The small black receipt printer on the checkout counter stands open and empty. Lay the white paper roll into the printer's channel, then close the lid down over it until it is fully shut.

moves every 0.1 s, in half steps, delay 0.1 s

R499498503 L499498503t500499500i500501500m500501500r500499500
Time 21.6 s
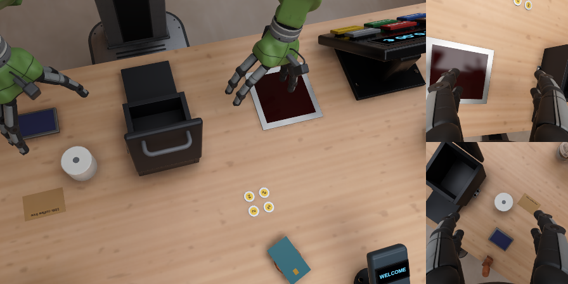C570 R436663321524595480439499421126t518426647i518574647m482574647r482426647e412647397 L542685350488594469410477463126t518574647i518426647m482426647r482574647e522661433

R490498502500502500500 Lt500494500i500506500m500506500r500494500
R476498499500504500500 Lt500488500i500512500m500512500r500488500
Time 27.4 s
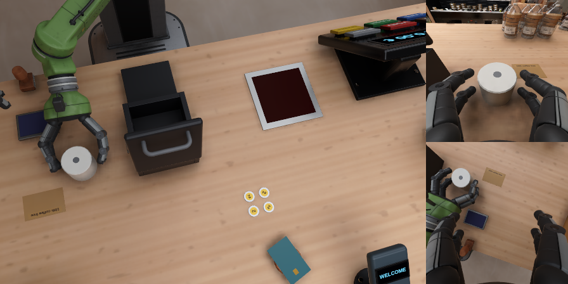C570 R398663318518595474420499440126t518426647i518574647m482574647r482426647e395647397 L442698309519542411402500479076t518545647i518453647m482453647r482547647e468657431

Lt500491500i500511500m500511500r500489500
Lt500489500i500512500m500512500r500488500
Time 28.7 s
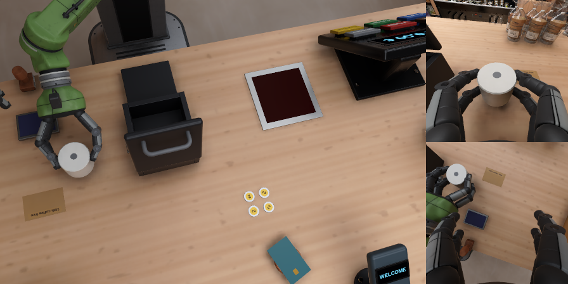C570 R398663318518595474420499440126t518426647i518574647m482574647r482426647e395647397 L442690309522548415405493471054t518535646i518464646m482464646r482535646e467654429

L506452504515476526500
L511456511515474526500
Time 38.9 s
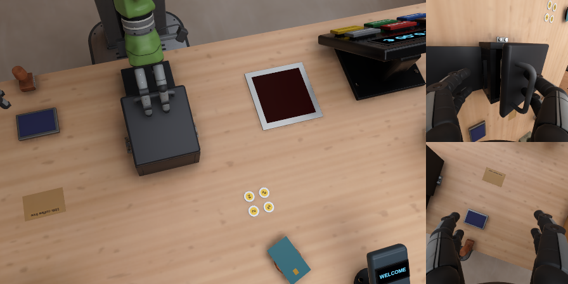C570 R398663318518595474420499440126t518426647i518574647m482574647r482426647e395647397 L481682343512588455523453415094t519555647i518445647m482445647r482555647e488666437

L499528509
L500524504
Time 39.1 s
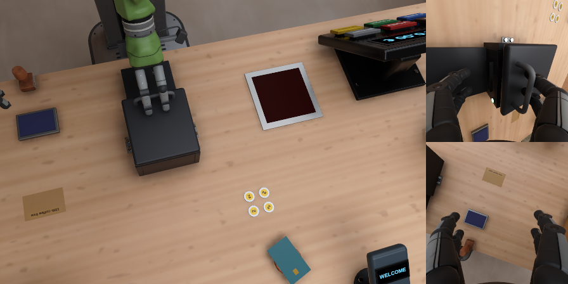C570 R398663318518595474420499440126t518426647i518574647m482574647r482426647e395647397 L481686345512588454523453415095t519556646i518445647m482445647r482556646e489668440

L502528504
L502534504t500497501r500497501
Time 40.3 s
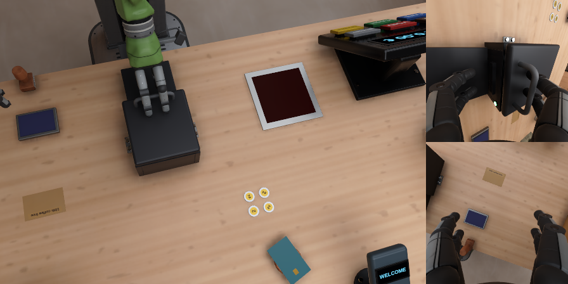C570 R398663318518595474420499440126t518426647i518574647m482574647r482426647e395647397 L481689345513586451523449417088t519558646i518454647m482454647r482558646e489670443

L501446502t500496501i500496500m500496500r500494501
L499422509t500498500i500495500m500495500
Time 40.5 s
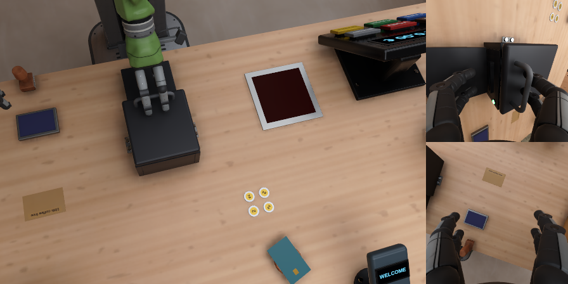C570 R398663318518595474420499440126t518426647i518574647m482574647r482426647e395647397 L481686345513588453523452415083t519553647i518453647m482453647r482552647e489669441

L497412519t500503499i500492499m500492499r500504499e491470467
L494416528t500503500e489472474
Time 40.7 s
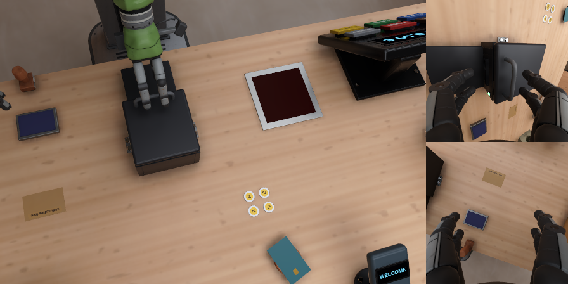C570 R398663318518595474420499440126t518426647i518574647m482574647r482426647e395647397 L481678346512588454523453415086t519552647i518450647m482450647r482551647e488666438

L497444523r500504500e494482485
Lm500498500e497490493
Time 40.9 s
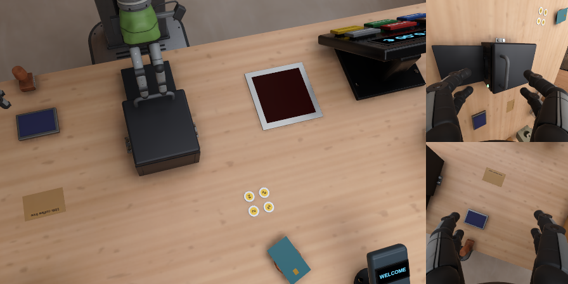C570 R398663318518595474420499440126t518426647i518574647m482574647r482426647e395648397 L480669349512588454523453415093t519555647i518446647m482446647r482554646e487664436

hold
hold
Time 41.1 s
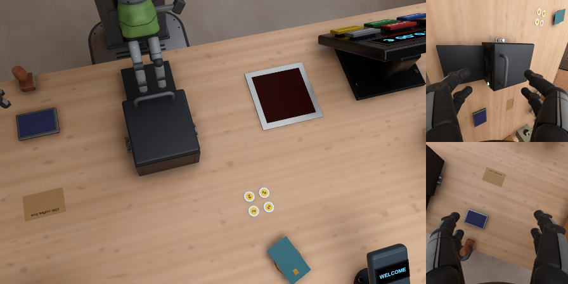C570 R398663318518595474420499440126t518426647i518574647m482574647r482426647e395647397 L480668349512588455523453415095t519556647i518445646m482445646r482556647e487663435

hold
L500498504
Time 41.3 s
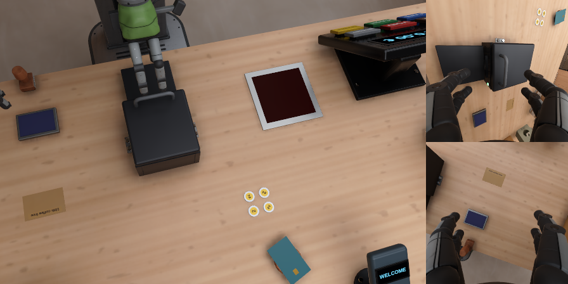C570 R398663318518595474420499440126t518426647i518574647m482574647r482426647e395647397 L480668349512588455523453415095t519556647i518445646m482444647r482556647e487662435

hold
hold
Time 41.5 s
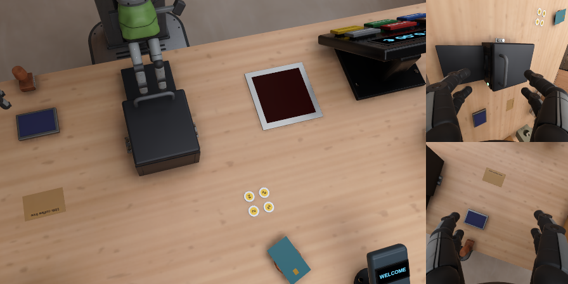C570 R398663318518595474420499440126t518426647i518574647m482574647r482426647e395647397 L480668349512588455523453415095t519556647i518445646m482444647r482556647e487662435

hold
L499490509
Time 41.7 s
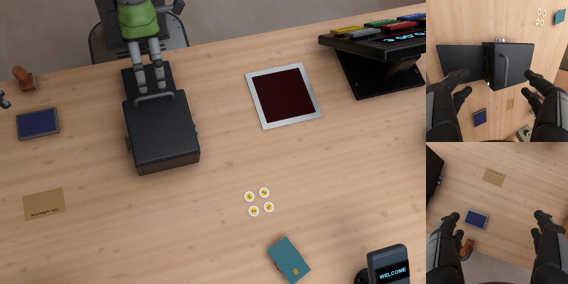C570 R398663318518595474420499440126t518426647i518574647m482574647r482426647e395647397 L480668349512588455523453415095t519556647i518445646m482444647r482556647e486662435

L498478516
L494464528
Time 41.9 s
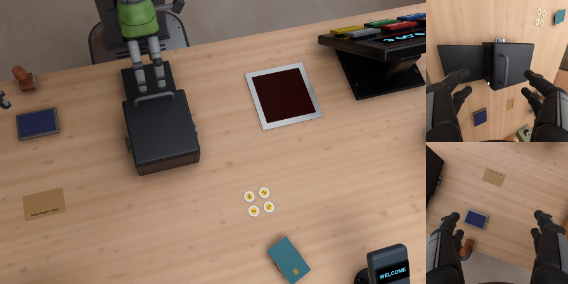C570 R398663318518595474420499440126t518426647i518574647m482574647r482426647e395647397 L479667350512588455523453415095t519556647i518445646m482444647r482556647e486662435

L493454535
L494458533
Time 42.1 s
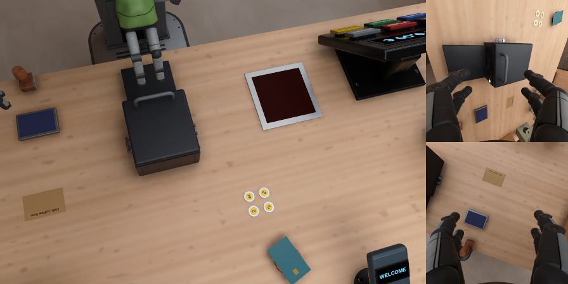C570 R398663318518595474420499440126t518426647i518574647m482574647r482426647e395647397 L479665352512588455523453415095t519556647i518445646m482444647r482556647e486661435

L497470523
L498486512
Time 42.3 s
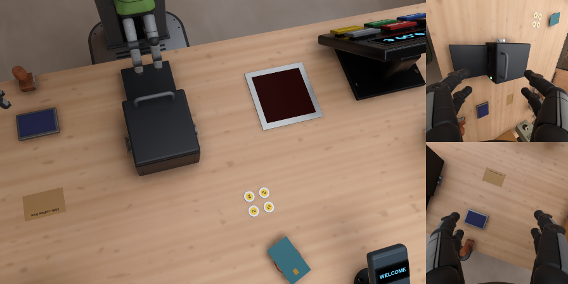C570 R398663318518595474420499440126t518426647i518574647m482574647r482426647e395647397 L478659355512588454523453415095t519556647i518445646m482444647r482556647e485659436

hold
L501498502
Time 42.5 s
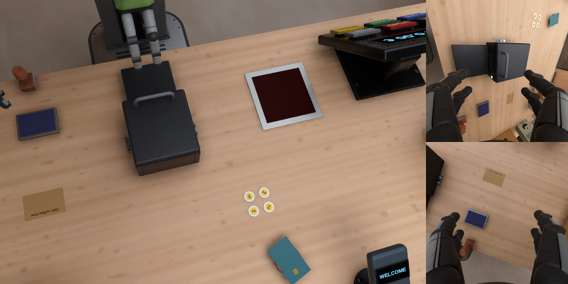C570 R398663318518595474420499440126t518426647i518574647m482574647r482426647e395647397 L478658356512588455523453415095t519556647i518445646m482444647r482556647e485658436

hold
hold
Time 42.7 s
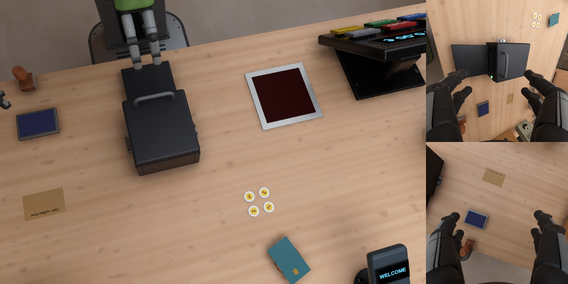C570 R398663318518595474420499440126t518426647i518574647m482574647r482426647e395647397 L478658356512588455523453415095t519556647i518445646m482444647r482556647e485658436

hold
hold
hold
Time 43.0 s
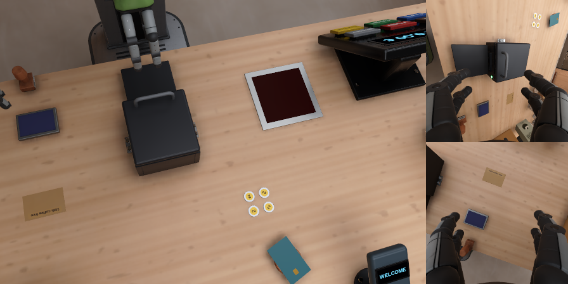C570 R398663318518595474420499440126t518426647i518574647m482574647r482426647e395647397 L478658356512588455523453415095t519556647i518445646m482444647r482556647e485658436

hold
hold
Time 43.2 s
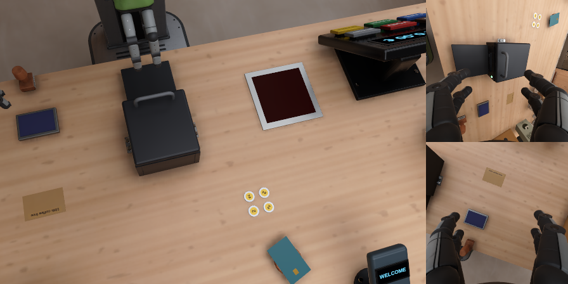C570 R398663318518595474420499440126t518426647i518574647m482574647r482426647e395647397 L478658356512588455523453415095t519556647i518445646m482444647r482556647e485658436

hold
hold
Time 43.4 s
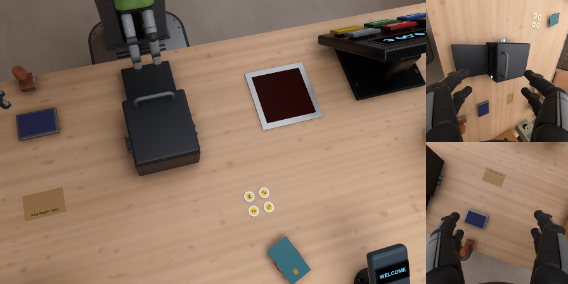C570 R398663318518595474420499440126t518426647i518574647m482574647r482426647e395647397 L478658356512588455523453415095t519556647i518445646m482444647r482556647e485658436

hold
hold
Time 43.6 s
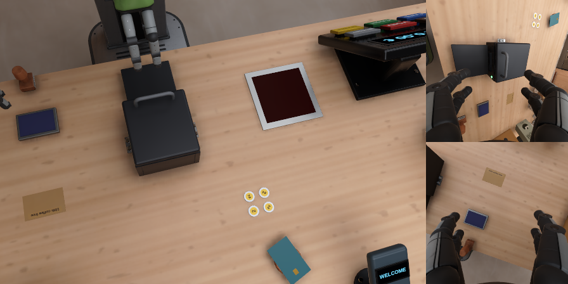C570 R398663318518595474420499440126t518426647i518574647m482574647r482426647e395647397 L478658356512588455523453415095t519556647i518445646m482444647r482556647e485658436

hold
hold
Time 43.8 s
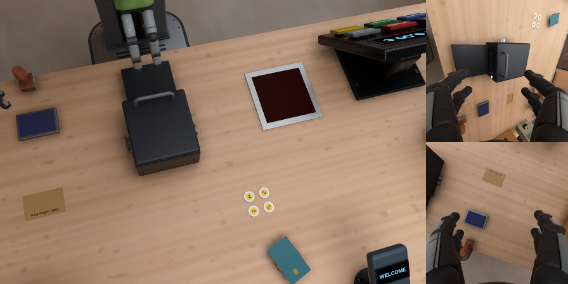C570 R398663318518595474420499440126t518426647i518574647m482574647r482426647e395647397 L478658356512588455523453415095t519556647i518445646m482444647r482556647e485658436

done
